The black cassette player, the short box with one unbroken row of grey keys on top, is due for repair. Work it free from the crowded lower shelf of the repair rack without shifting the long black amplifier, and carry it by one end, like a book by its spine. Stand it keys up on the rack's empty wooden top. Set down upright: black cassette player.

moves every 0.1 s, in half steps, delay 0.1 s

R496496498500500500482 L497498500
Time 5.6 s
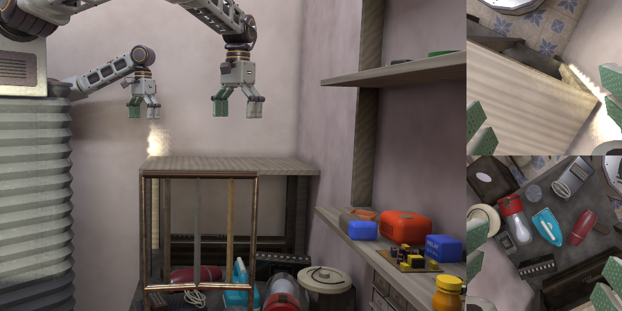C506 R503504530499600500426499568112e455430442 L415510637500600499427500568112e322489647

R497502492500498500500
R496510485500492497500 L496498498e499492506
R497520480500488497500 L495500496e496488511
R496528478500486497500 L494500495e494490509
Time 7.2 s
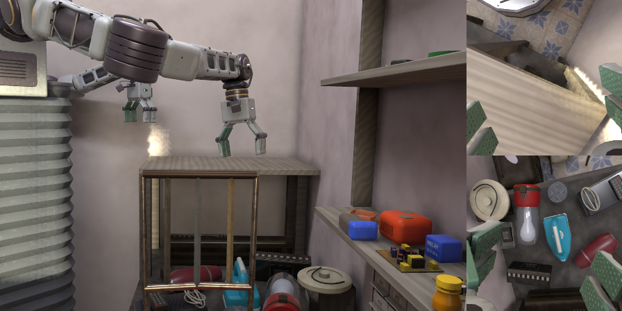C506 R508529534513599493408515536094e454470447 L413514631502600498427503568112e317487650

R515526556481468485500 L478512491498498497500e479480519
R487484490505510504500 L494502505498500501500
hold
hold
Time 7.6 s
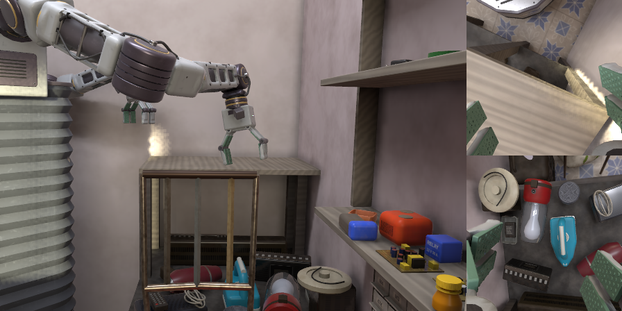C506 R509531537517598490406519529094e456478455 L412514630501600498427502568112e316486651

R494496502 L496502505
R497496500 L496502505
L497498502e510506493
R497496500 Le510514487
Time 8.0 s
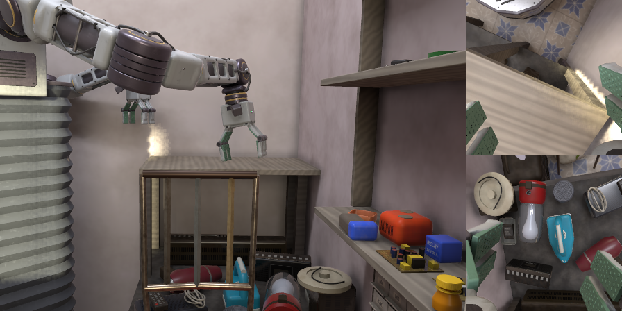C506 R508530536515598492407517532094e455474452 L412514630501600498427502568112e316486651

Le511516484
hold
L498498501e512518483
hold
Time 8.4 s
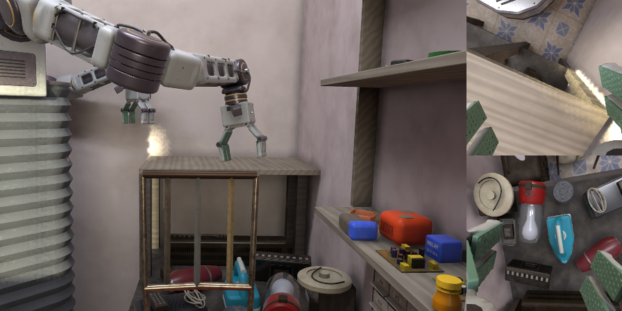C506 R508531536515598491407517532094e455474451 L412514630501600498427503568112e316487651

hold
L498494497
L497496492
L496504485499502498500
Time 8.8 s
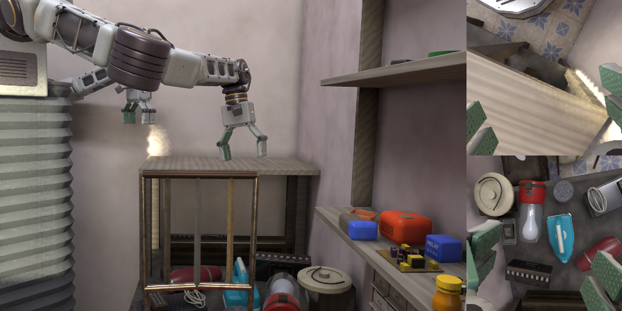C506 R508531537515598491407517532094e455474451 L412514631501600497427503568112e317489649

L493516468495508496500
L490526447492512493500
L487530427490516493500
L481534406487518490500
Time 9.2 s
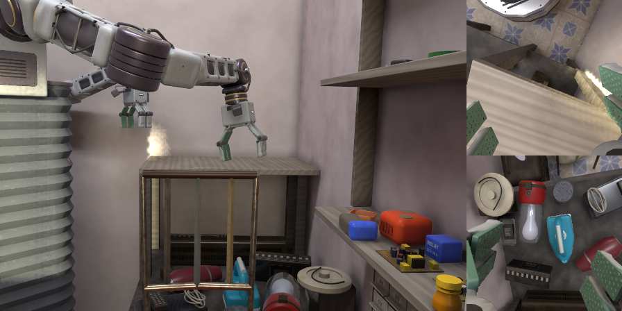C506 R508531537515598491407517532094e455474450 L411519622504600494431507572112e316492647

L478534391483520488500
L472530388483520488500
L472520393483520488500
L472514403483518491500
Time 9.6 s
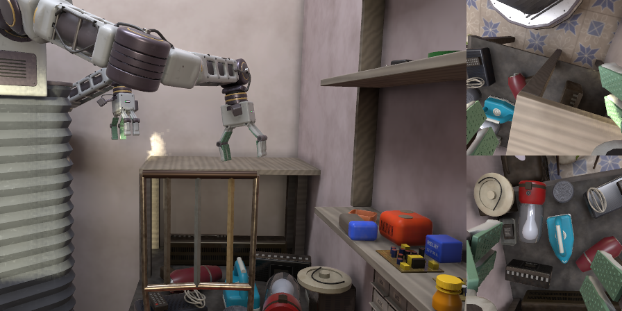C506 R508530536515598491407517532094e455474451 L407525600510598482444521580112e311501642

R497496500 L473508422484514492500
L480502445488508494500
L488498471495504496500
hold
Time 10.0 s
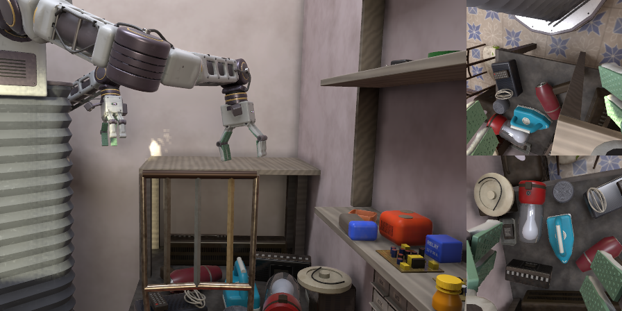C506 R508530536515598491407517532094e455474451 L402527585514595472452531582112e307506637

L497498500
hold
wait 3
L496496501
L494496499
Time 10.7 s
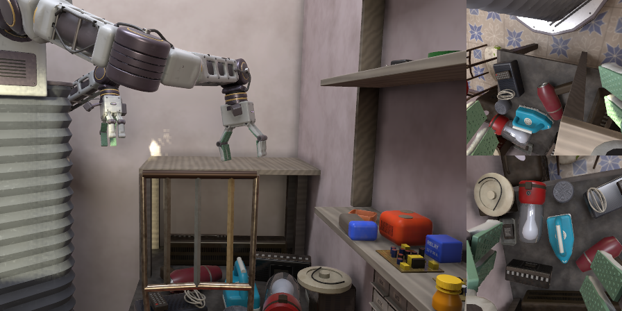C506 R508530536515598491407517532094e455474451 L402527585514595471452532582112e306506637

L494496499
hold
hold
R502496506497496500500
R508496514494492499500
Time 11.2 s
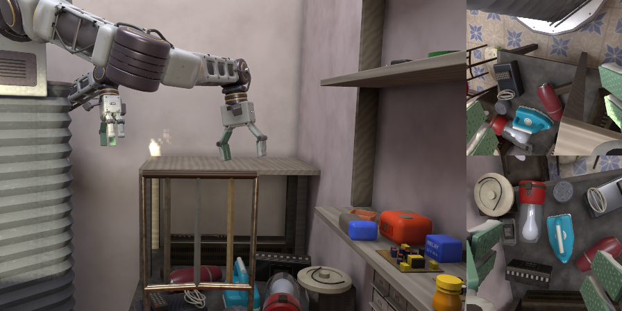C506 R508530536515598491407517532094e455474451 L402527585514595471452532582112e306506637

R517502525492488499500
R523508533488484497500
R528518539484480492500
R532526541479478489500
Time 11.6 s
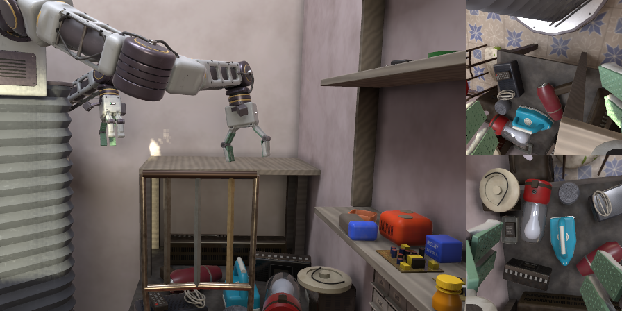C506 R512532541517598487405520523094e457479459 L402527585514595472452532582112e306506637

R532532539477474487500
R528530534477474487500
R525528529479472486500
R522524526479472486500
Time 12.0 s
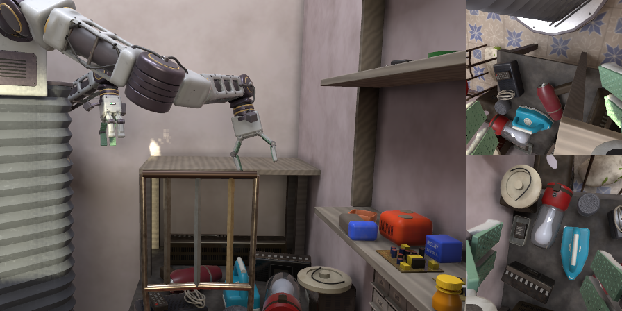C506 R519538549528593476404529502094e459484472 L402527585514595471452532582112e306506637

R520522523479470486500
R517518519480470487500
R516516518482470489500
R516512518482470489500
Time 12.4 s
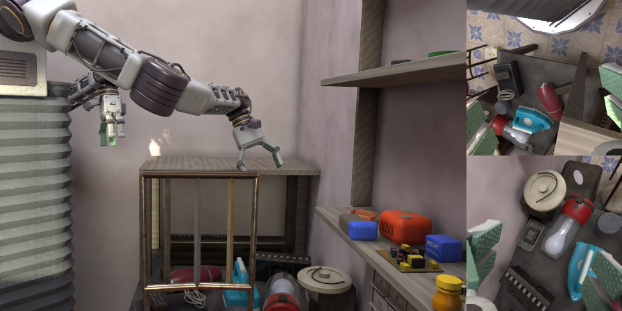C506 R524544555542586470410536477094e460485479 L402527585514595471452532582112e306506637

R513510517482470489500
R514508515480470490500
R514506515480470490500
R512502516480470490500
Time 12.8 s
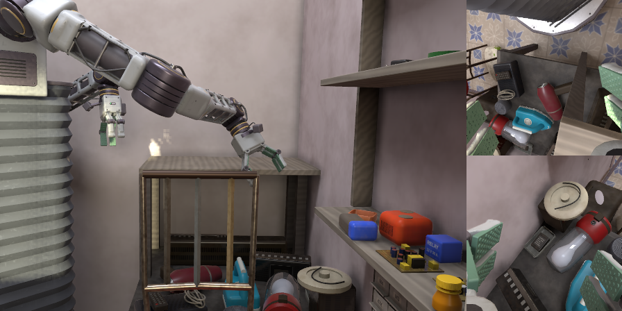C506 R527547558554578468420537453094e460486483 L402527585514595471452532582112e306506637

R509502516481470492500
R509500516483472491500
R510500513483472491500
R508498511481474492500
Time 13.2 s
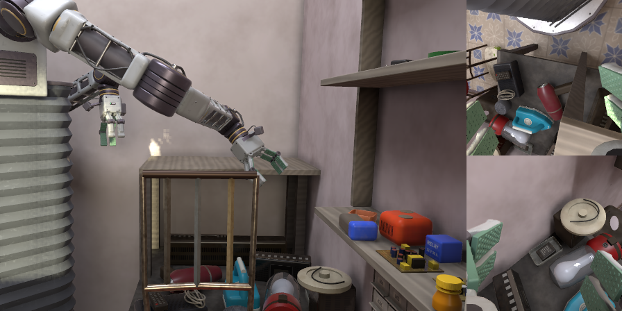C506 R530548561566570471435533432094e460486485 L402527585514595471452532582112e306506637

R507496510484476492500
R504496509488480494500
R502496506492486496500
R501496504493492498500
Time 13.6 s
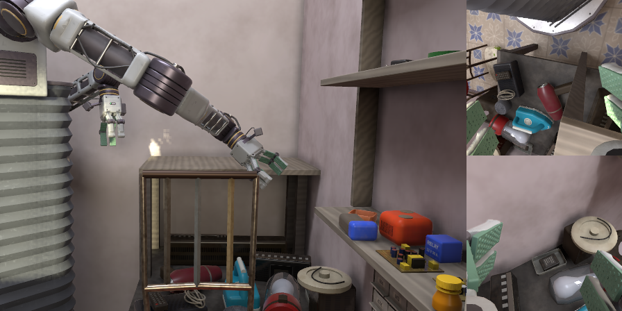C506 R532549564574563476449528418094e461485485 L402527585514595471452532582112e306506637

R498496501496496498500
hold
hold
hold
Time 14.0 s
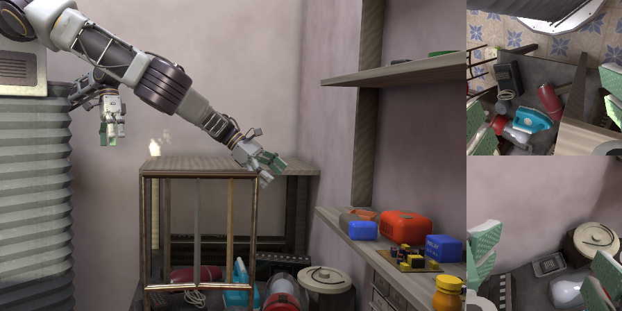C506 R533549564576561477453526415094e461485485 L402527585514595471452532582112e306506637

hold
hold
R497492500
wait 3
R496496501e505494506
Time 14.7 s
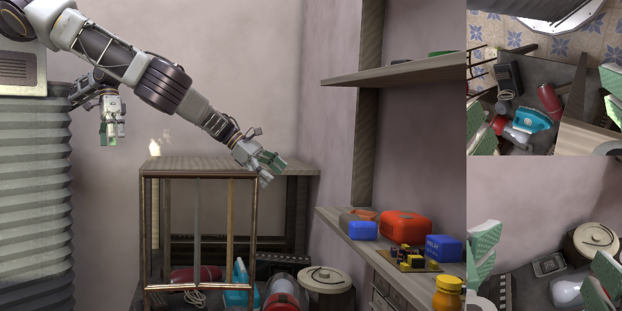C506 R533548564576561477453526416094e461485485 L402527585514595471452532582112e306506637

Re509484508
R497494500e513476510
Re513474510
Re513474510
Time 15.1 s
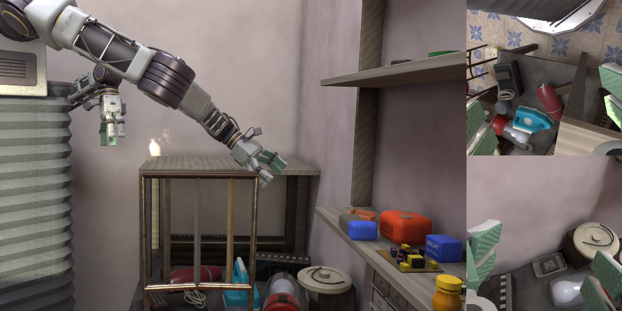C506 R533548564576561476453526416094e463481485 L402527585514595471452532582112e306506637

Re514474512
Re513474513
Re511476514
Re511474514
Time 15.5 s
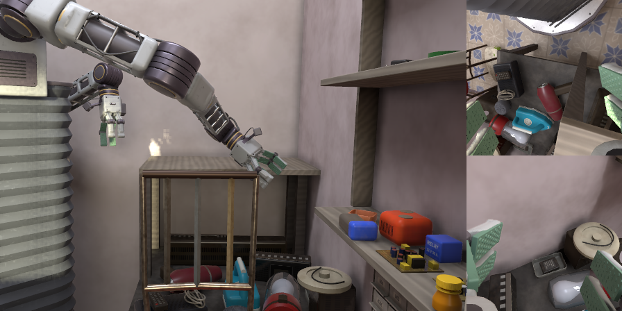C506 R533548564576561477453526415094e465476486 L402527585514595471452532582112e306507637

Re510476513
Re509476516
Re509472516
hold
